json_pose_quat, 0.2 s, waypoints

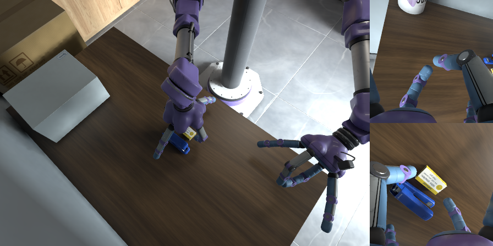R 660 -291 41, 0 0 -100, 67 74 0, 83, tips 0 -51 179, 146 0 157, 0 52 179, -146 0 157. L 860 -2 114, 50 -71 -50, -9 -62 78, 8, tips 0 18 176, 143 0 160, 0 -10 174, -143 0 160. Camera 973 -255 783, -41 -5 -91, -2 100 -5
{"right": {"position": [0.660, -0.291, 0.041], "rotation": [0.001, -0.359, -0.933, -0.002], "gripper": 0.083, "thumb": [0.000, -0.051, 0.179], "index": [0.146, 0.000, 0.157], "middle": [0.000, 0.052, 0.179], "ring": [-0.146, 0.000, 0.157]}, "left": {"position": [0.860, -0.002, 0.114], "rotation": [0.432, 0.863, 0.075, 0.251], "gripper": 0.008, "thumb": [0.000, 0.018, 0.176], "index": [0.143, 0.000, 0.160], "middle": [0.000, -0.010, 0.174], "ring": [-0.143, 0.000, 0.160]}}

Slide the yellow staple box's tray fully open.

{"right": {"position": [0.660, -0.290, 0.039], "rotation": [-0.001, -0.361, -0.933, -0.001], "gripper": 0.084, "thumb": [0.000, -0.052, 0.179], "index": [0.146, 0.000, 0.158], "ring": [-0.146, 0.000, 0.158]}, "left": {"position": [0.860, -0.002, 0.111], "rotation": [0.434, 0.861, 0.079, 0.255], "gripper": 0.000, "thumb": [0.000, 0.004, 0.170], "index": [0.137, 0.000, 0.165], "middle": [0.000, 0.006, 0.164], "ring": [-0.137, 0.000, 0.165]}}
